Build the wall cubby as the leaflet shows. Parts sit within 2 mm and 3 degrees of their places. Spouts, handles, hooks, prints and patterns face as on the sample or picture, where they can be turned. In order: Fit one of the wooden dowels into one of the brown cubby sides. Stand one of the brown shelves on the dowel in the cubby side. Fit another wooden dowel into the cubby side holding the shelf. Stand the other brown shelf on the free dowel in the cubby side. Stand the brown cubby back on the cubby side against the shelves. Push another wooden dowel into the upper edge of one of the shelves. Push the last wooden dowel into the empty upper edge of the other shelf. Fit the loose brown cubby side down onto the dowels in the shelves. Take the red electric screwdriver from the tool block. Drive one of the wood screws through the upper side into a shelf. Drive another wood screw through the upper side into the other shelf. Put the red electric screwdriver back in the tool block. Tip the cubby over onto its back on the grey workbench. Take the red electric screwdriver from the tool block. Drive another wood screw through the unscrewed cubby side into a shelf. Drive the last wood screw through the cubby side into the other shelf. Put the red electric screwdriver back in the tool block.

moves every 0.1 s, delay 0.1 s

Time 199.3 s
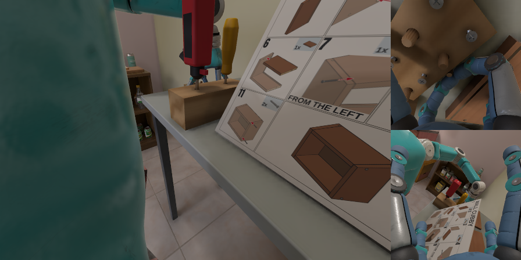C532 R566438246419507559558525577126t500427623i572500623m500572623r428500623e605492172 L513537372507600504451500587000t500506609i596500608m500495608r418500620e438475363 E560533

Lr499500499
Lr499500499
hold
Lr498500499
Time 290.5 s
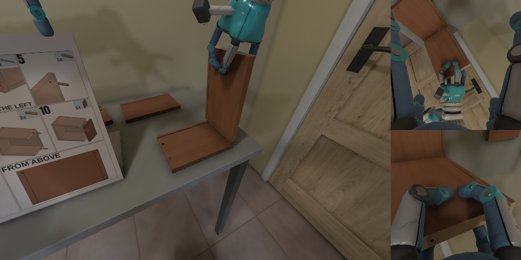C539 R516523335479590538532470590019t500487622i513500623m500520622r480500622e592498296 L463494321542582539432500573126t500578620i585500618m500422620r416500618e376468275 E497539

Rt503519487i470507478m507463468r529508480
Rt503519487i470507478m507463468r529508480
R500505499t503519488i470507479m507463469r529508481
R500508499498500499500t503519488i470507479m507463469r529508481
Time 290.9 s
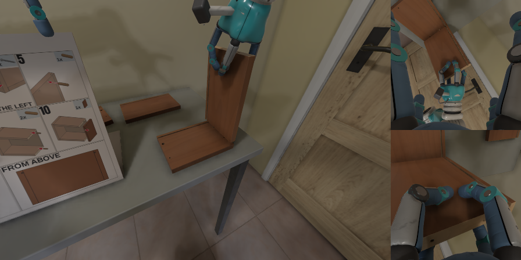C539 R516524336479590538532470590019t500487621i513500623m500520622r480500622e592498296 L463494321542582539432500573126t500578620i585500618m500422620r416500618e376468275 E497539

R500510499t503519488i470507479m507463469r529508481
R500512499t503519488i470507479m507463469r529508481
R500513499t503519488i470507479m507463469r529508481
R500514498t503519488i471507479m507463469r529508481
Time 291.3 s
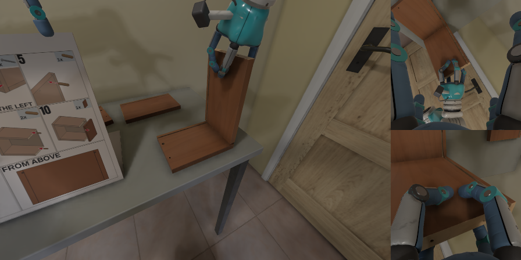C539 R516525336480590538532470590019t500487621i513500623m500520622r480500622e592499296 L463494321542582539432500573126t500578620i585500618m500422620r416500618e376468275 E497539

R500514499t500524483i466500470m500464474r535500475
R500512499497500499500
hold
hold
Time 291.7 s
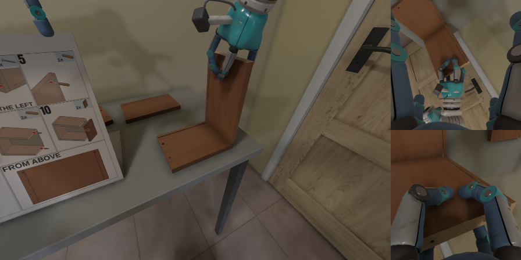C539 R516526336480590538532470590019t500487621i514500622m500520622r480500622e592499296 L463494321542582539432500573126t500578620i585500618m500422620r416500618e376468275 E497539

R500514499
R500516499497500499500
hold
L500499501
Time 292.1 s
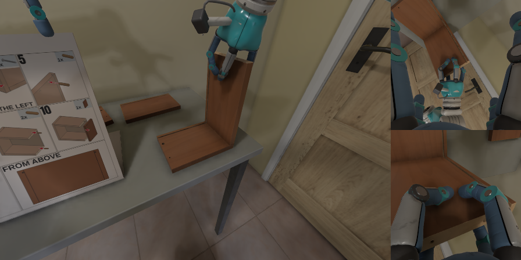C539 R516526336480590538532470590019t500487621i514500622m500520622r480500622e592499296 L463494321542582539432500573126t500578620i585500618m500422620r416500618e376468275 E497539

hold
hold
R500507499
R500500499497501500500
R500499499
